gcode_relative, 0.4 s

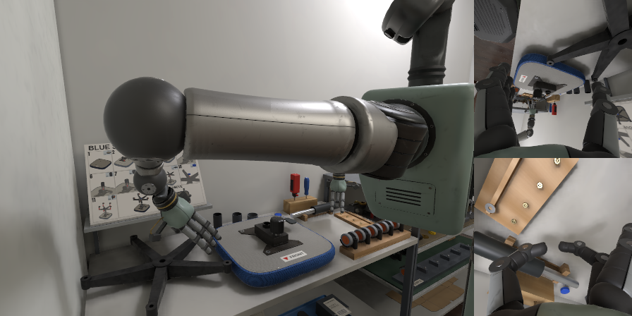R 465 -567 87, -2 4 -100, -38 92 4, 16, tips 0 -18 129, 23 102 129, 0 16 131, -23 100 131. L 523 290 223, 7 -54 -84, 99 13 0, 126, tips 0 76 145, 23 -74 147, 0 -74 147, -23 -74 147. Base. Camera -57 690 568, 69 -70 -17, -71 -70 -2

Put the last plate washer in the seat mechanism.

T1 G91 G1 X-1.6 Y-94.8 Z-31.9 A0.4 B0.2 C-7.5 S16.1
T2 G91 G1 X-0.1 Y-0.4 Z0.1
